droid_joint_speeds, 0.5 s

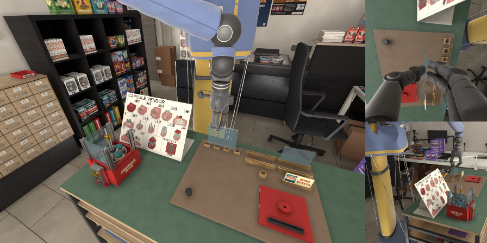R joints 94 29 -113 108 -67 2 11, 668 -86 249, -9 5 -99, -91 39 10, 0, tips 0 -11 176, 15 9 178, -15 9 177. Torso joints 934. Base. Camera 1244 -208 650, -84 -4 -55, -3 100 -2

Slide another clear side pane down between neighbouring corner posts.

[0.16, 0.49, -0.09, 0.22, -0.05, 0.00, -0.25, 1.00, 0.000, 0.000, 0.000, 0.000, 0.000, 0.000, 0.000, 0.000, 0.000, 0.006, 0.000, 0.000, 0.000]
